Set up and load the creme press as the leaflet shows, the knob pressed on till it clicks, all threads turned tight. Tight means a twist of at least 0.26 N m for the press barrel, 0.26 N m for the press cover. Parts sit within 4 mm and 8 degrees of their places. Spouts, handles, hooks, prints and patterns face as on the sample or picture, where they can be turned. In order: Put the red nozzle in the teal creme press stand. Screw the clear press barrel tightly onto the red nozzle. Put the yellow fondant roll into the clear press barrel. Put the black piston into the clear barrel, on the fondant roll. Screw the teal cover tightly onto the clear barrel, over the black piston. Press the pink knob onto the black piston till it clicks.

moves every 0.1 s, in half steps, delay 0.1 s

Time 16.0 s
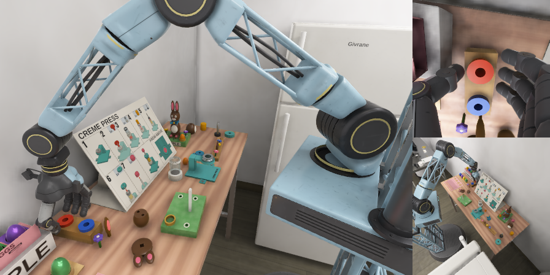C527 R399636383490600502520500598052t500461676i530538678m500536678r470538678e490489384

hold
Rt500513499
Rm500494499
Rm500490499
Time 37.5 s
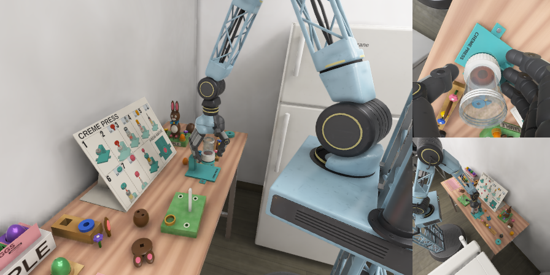C527 R506624464500600500410500457071t500452676i530545678m500546678r470545678e553451442

R500500500500392500500
R500500500500390500500
R500500500500390500500
R500500500500392500500
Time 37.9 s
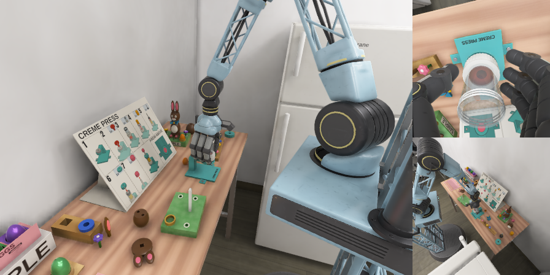C527 R506624464500600500467500406071t500452676i530545678m500546678r470545678e559453449

R500500500499392502500
R500500500499392502500
R500500500500392500500
R498500499500390500500
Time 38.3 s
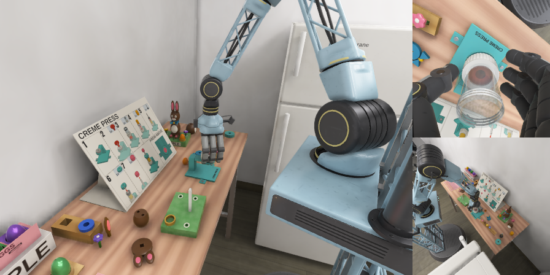C527 R506624464500600500543500410071t500452676i530545678m500546678r470545678e566456458

R498500499500392500500
R502500501500394500500
R502500501500400500500
R500500500499416502500
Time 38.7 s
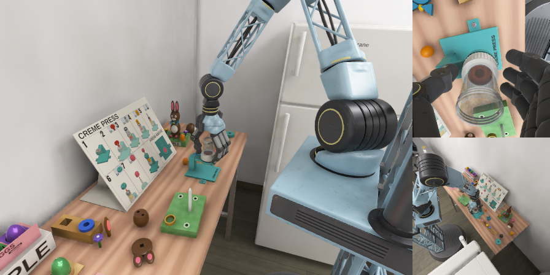C527 R506624464501600500593500464071t500452676i530545678m500546678r470545678e573461467

R500500500499440502500
R501500498500470500500
R498500499500490500500
hold
